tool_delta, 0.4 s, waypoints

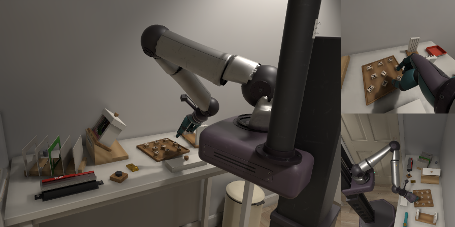R 53 428 1100, -54 84 7, 13 0 99, 18, tips 15 23 125, 15 70 126, 6 43 74, -10 40 66, -22 39 59. Base. Camera 533, 1 29 96, 100 -4 0

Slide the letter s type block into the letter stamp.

R447523563500500500499t500500500i500500500r500500500l500500500 B500500500
